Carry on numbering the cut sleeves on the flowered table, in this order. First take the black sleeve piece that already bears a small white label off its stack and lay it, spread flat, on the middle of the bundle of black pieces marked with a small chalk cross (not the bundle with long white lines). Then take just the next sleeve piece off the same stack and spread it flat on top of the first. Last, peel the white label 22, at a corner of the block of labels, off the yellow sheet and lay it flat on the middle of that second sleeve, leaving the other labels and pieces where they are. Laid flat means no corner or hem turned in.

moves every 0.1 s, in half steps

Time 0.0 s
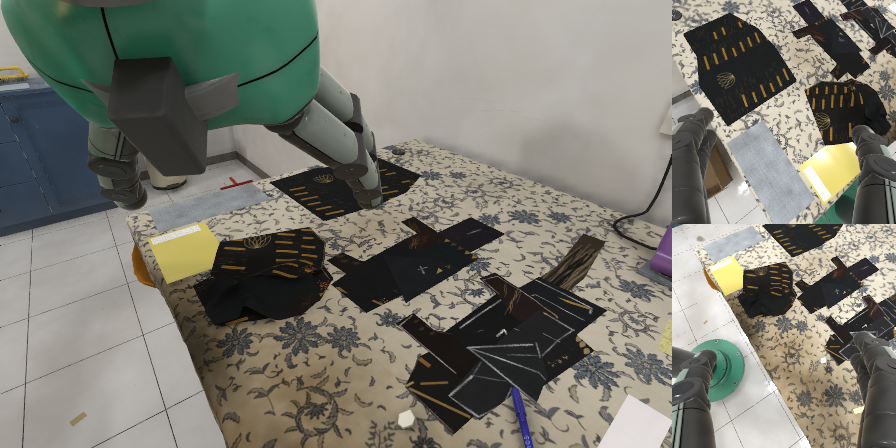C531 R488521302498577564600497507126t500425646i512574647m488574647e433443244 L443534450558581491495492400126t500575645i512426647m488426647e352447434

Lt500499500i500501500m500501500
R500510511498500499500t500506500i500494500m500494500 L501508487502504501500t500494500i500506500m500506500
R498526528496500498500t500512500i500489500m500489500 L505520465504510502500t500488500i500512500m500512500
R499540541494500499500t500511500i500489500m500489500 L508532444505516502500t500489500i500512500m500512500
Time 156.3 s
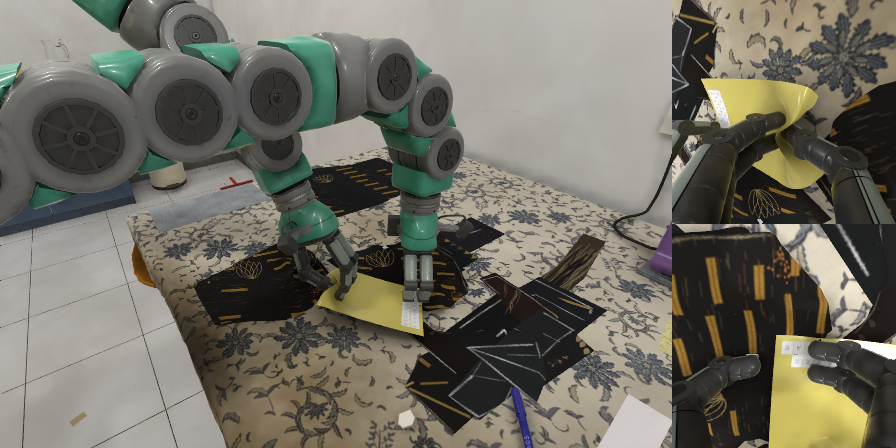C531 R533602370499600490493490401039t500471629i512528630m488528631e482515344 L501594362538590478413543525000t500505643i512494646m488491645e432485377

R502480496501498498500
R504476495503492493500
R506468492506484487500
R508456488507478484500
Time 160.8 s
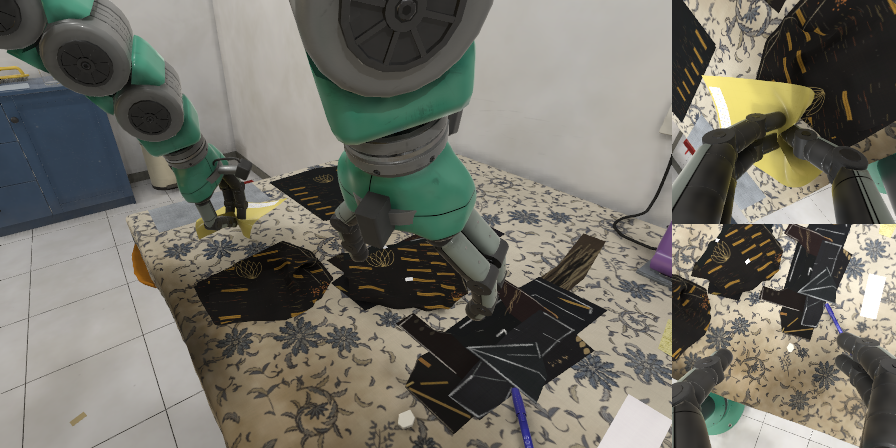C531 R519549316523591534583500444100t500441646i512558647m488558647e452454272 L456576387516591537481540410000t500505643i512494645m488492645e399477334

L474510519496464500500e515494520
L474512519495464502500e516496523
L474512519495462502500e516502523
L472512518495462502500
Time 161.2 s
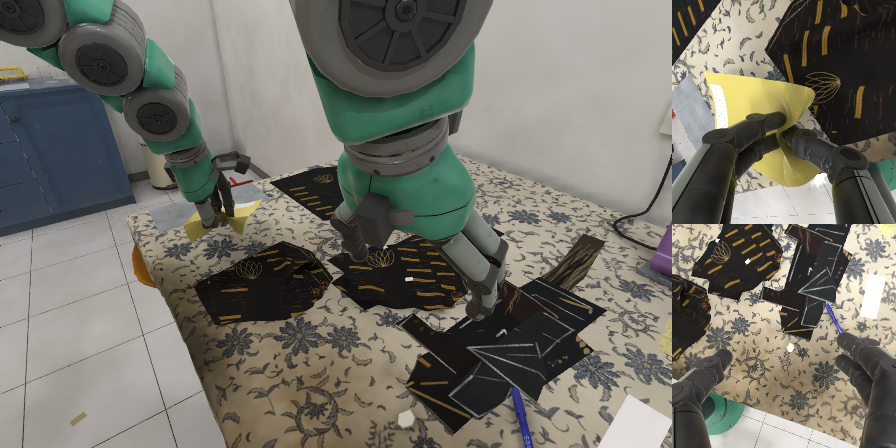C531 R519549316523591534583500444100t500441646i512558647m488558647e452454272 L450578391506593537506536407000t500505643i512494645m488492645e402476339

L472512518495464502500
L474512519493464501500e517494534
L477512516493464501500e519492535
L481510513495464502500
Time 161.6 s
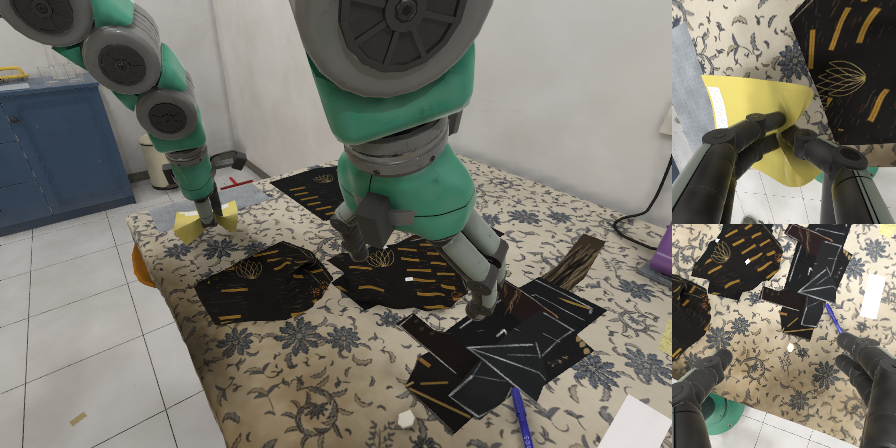C531 R519549316523591534583500444100t500441646i512558647m488558647e452454272 L445581395496594533531532411000t500505643i512494645m488492645e405476344

L485508513495464502500
L488510512494468499500
L483518512490478498500
L479526512486488496500
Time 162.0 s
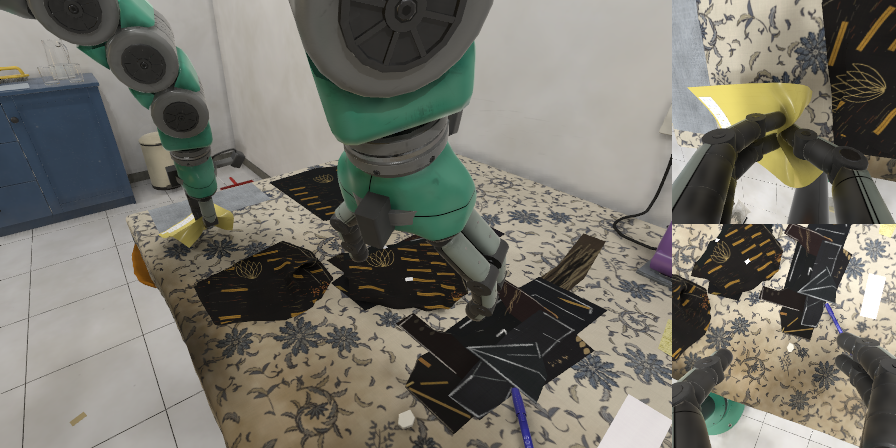C531 R519549315523591534583500444100t500441646i512558647m488558647e452454272 L442583397490596527549529418000t500505643i512494646m488492645e408477351

L482534510485496493500
L489540506485500493500
L490544502484500493500
L496544500483500490500
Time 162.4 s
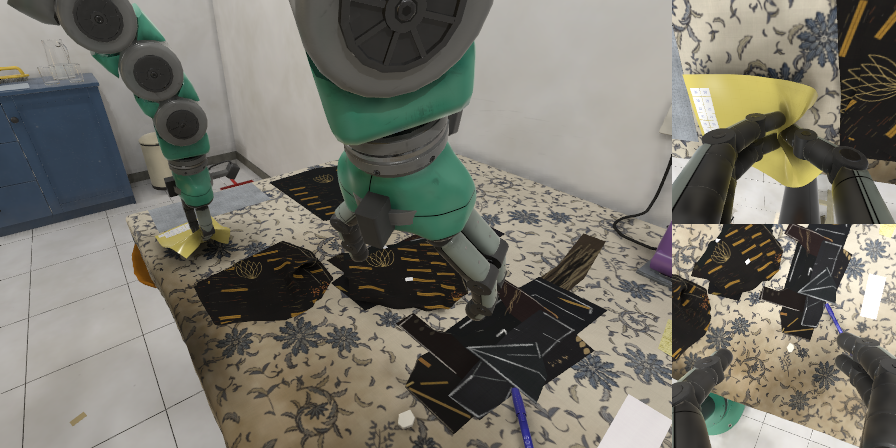C531 R519549316523591534583500444100t500441646i512558647m488558647e452454272 L438592398494599515553516417000t500505643i512493646m488492645e411476361

L494542499482500492500
L493536501485500493500
L496522500491500496500
L500506500497500497500
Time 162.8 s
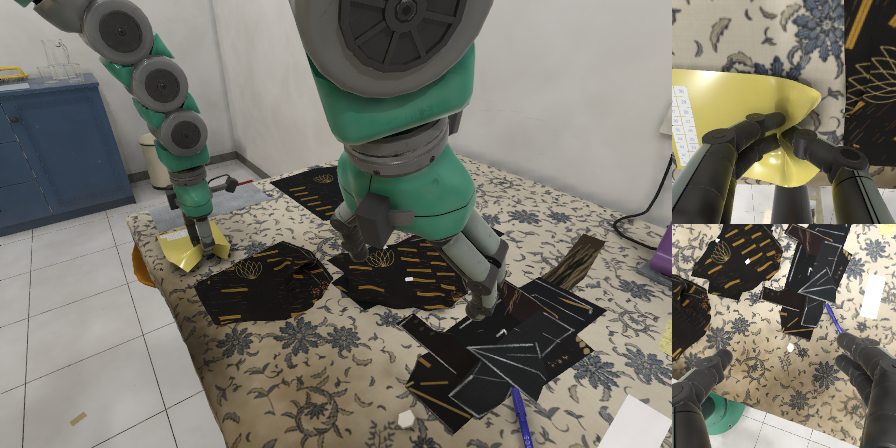C531 R519549315523591534583500444100t500441646i512558647m488558647e452454272 L437599398498600504554504416000t500505643i512494646m488492645e413476373

hold
hold
hold
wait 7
L496502494
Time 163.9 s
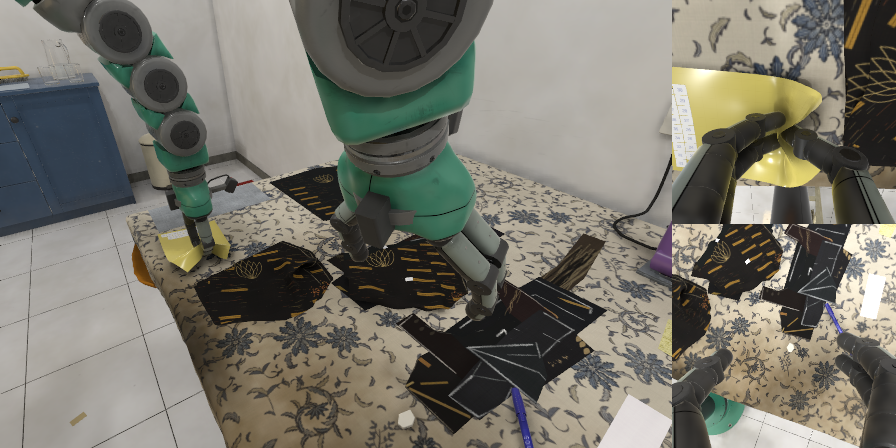C531 R519549316523591534583500444100t500441646i512558647m488558647e452454272 L437599398499600504554504416000t500505643i512494646m488492645e413476373

L492502490t500494498i500506498m500504499
L493502492t500502500i500498500m500497500
L498502495t500519502i500483501m500483501
Lt500524502i500475501m500477502
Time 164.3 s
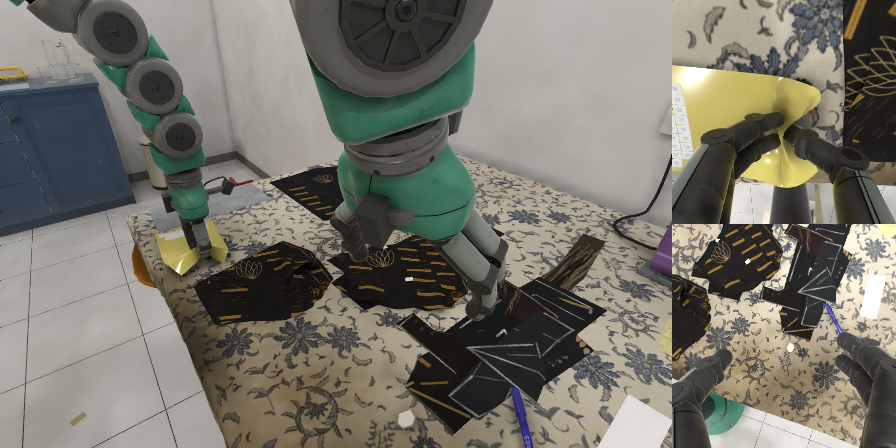C531 R519549316523591534583500444100t500441646i512558647m488558647e452454272 L436600396499600504554504416004t500510644i512490646m488487645e412476372

L502500496t500526502i500478501m500477502
L502500496t500517500i500484500m500486500
L502500495
L502500495
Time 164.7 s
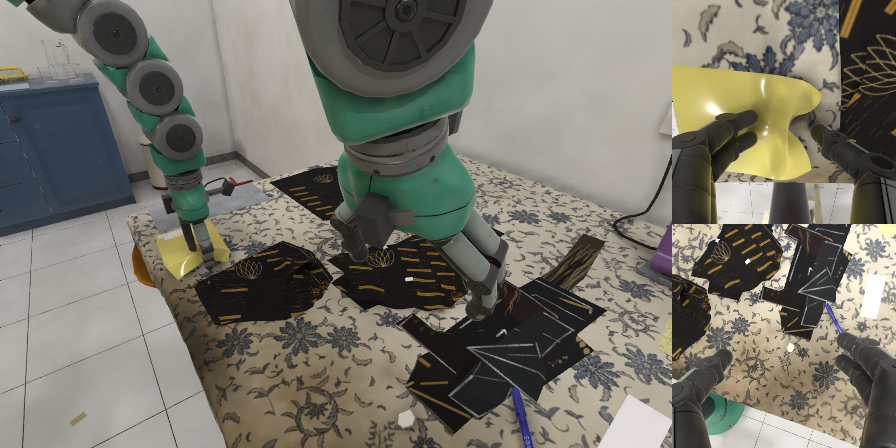C531 R519549316523591534583500444100t500441646i512558647m488558647e452454272 L437600396499600504554504416052t500535645i512467647m488466646e412476371

Li500498500
L503500497
L504500495
hold
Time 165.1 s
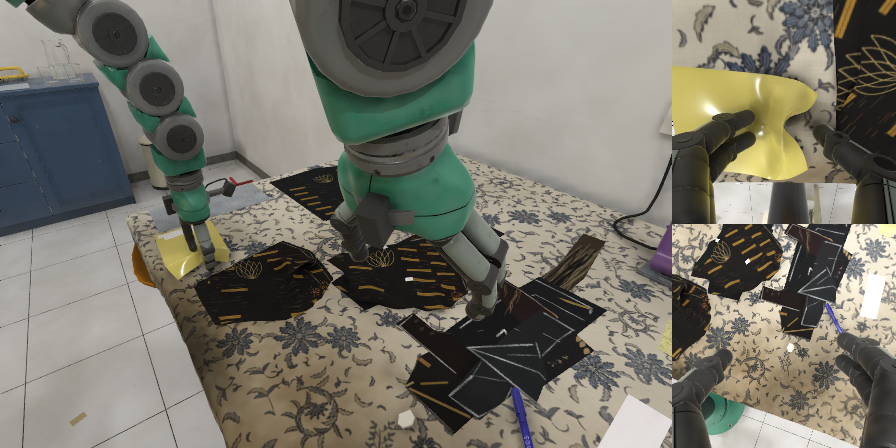C531 R519549316523591534583500444100t500441646i512558647m488558647e452454272 L437600395499600504554504416055t500536645i512465647m488465646e413476370

L502500496
hold
hold
hold
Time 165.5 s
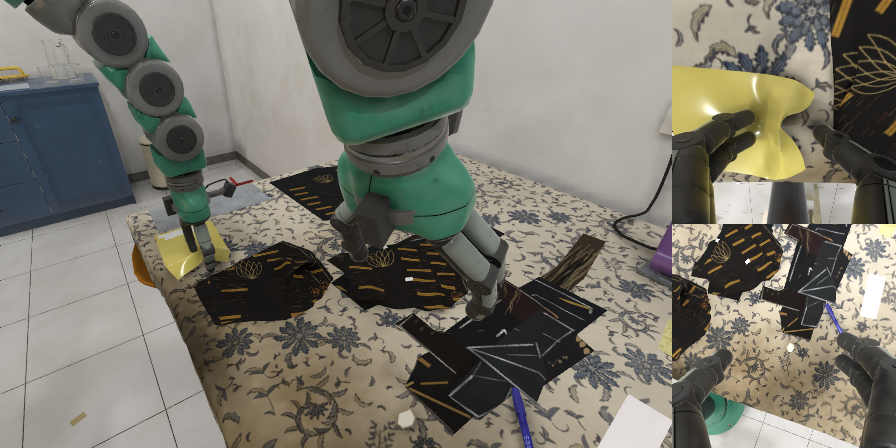C531 R519549316523591534583500444100t500441646i512558647m488558647e452454272 L438600394499600504554504416055t500536645i512465647m488465646e413476370

L500478500t500501500i500498500m500499500
L500456500t500502500m500498500
L498448505i500498500
L497452512t500503500i500497500m500497500
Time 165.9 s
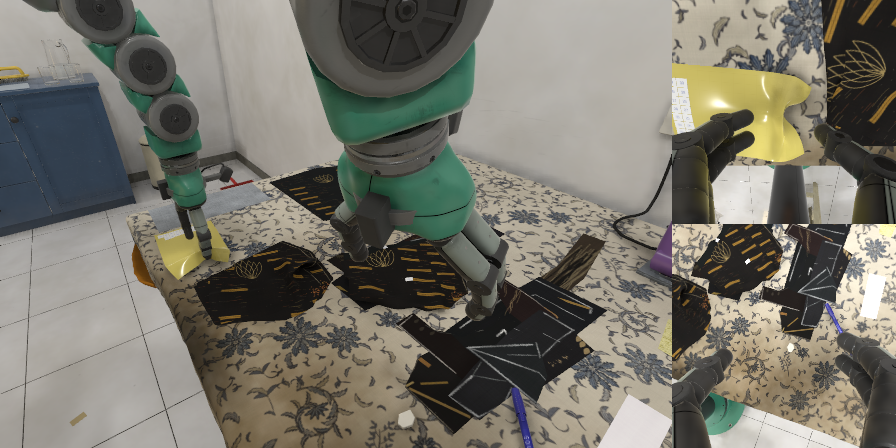C531 R519549316523591534583500444100t500441646i512558647m488558647e452454272 L437592395499600504554504416057t500538645i512464647m488464646e409471368

L498456519
L496458524501504498500t500502500i500497500m500497500
L493458534502510490500t500505500i500495500m500494500
L489456543505516485500t500503500i500498500m500497500
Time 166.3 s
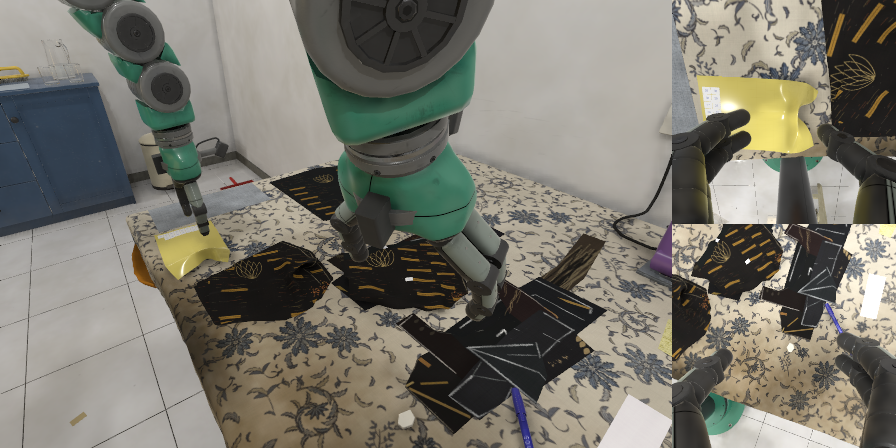C531 R519549316523591534583500444100t500441646i512558647m488558647e452454272 L436582401505600505549502413066t500542645i512459647m488459646e403464371

L485450557506518483500t500507500i500493500m500493500
L483440567508518482500t500502500i500497500m500498500
L483436571508516482500t500507500i500493500m500493500
L485436572506516481500t500502500i500498500m500498500
